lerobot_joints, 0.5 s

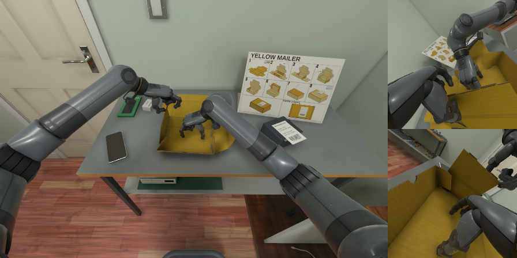R joints 42 22 -36 85 65 -73 -35, 594 10 18, 1 3 -100, 18 98 3, 53, tips 19 -5 123, 27 84 126, 6 44 74, -13 40 65. L joints 50 51 -38 94 94 -60 -32, 635 102 136, 8 -20 -98, -34 91 -22, 18, tips 19 -23 105, 26 -74 109, 6 -42 75, -13 -40 67. Torso joints 621. Base. Head 0 47. Camera 125 -2 556, 68 0 -73, 0 -100 0
{"right_j1.pos": 42.4, "right_j2.pos": 22.1, "right_j3.pos": -36.1, "right_j4.pos": 85.4, "right_j5.pos": 65.1, "right_j6.pos": -72.6, "right_j7.pos": -34.8, "right_grip.pos": 55, "right_thumb_x.pos": 19.1, "right_thumb_y.pos": -5.0, "right_thumb_z.pos": 122.8, "right_index_x.pos": 26.9, "right_index_y.pos": 84.3, "right_index_z.pos": 125.6, "right_middle_x.pos": 5.6, "right_middle_y.pos": 43.8, "right_middle_z.pos": 73.6, "right_ring_x.pos": -13.2, "right_ring_y.pos": 40.4, "right_ring_z.pos": 65.2, "left_j1.pos": 49.7, "left_j2.pos": 51.4, "left_j3.pos": -38.2, "left_j4.pos": 93.7, "left_j5.pos": 94.3, "left_j6.pos": -59.5, "left_j7.pos": -32.2, "left_grip.pos": 19, "left_thumb_x.pos": 18.7, "left_thumb_y.pos": -23.3, "left_thumb_z.pos": 104.8, "left_index_x.pos": 26.5, "left_index_y.pos": -74.1, "left_index_z.pos": 109.2, "left_middle_x.pos": 5.6, "left_middle_y.pos": -42.0, "left_middle_z.pos": 75.1, "left_ring_x.pos": -13.1, "left_ring_y.pos": -40.0, "left_ring_z.pos": 67.1, "t1.pos": 621.1, "forward.pos": 0.0, "left.pos": 0.0, "turn_left.pos": 0.0, "pan.pos": 0.0, "tilt.pos": 47.0}

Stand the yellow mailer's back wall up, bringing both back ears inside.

{"right_j1.pos": 42.2, "right_j2.pos": 21.2, "right_j3.pos": -37.4, "right_j4.pos": 83.0, "right_j5.pos": 64.7, "right_j6.pos": -71.7, "right_j7.pos": -36.3, "right_grip.pos": 54, "right_thumb_x.pos": 17.0, "right_thumb_y.pos": 0.1, "right_thumb_z.pos": 124.1, "right_index_x.pos": 28.3, "right_index_y.pos": 93.3, "right_index_z.pos": 125.3, "right_middle_x.pos": 5.6, "right_middle_y.pos": 43.8, "right_middle_z.pos": 73.7, "right_ring_x.pos": -13.2, "right_ring_y.pos": 40.4, "right_ring_z.pos": 65.3, "left_j1.pos": 57.7, "left_j2.pos": 48.4, "left_j3.pos": -39.5, "left_j4.pos": 82.1, "left_j5.pos": 95.7, "left_j6.pos": -69.7, "left_j7.pos": -45.5, "left_grip.pos": 24, "left_thumb_x.pos": 17.4, "left_thumb_y.pos": -19.4, "left_thumb_z.pos": 106.9, "left_index_x.pos": 26.5, "left_index_y.pos": -74.2, "left_index_z.pos": 109.2, "left_middle_x.pos": 5.6, "left_middle_y.pos": -43.3, "left_middle_z.pos": 74.6, "left_ring_x.pos": -13.0, "left_ring_y.pos": -39.7, "left_ring_z.pos": 66.7, "t1.pos": 619.7, "forward.pos": 0.0, "left.pos": 0.0, "turn_left.pos": 0.0, "pan.pos": 0.0, "tilt.pos": 47.0}
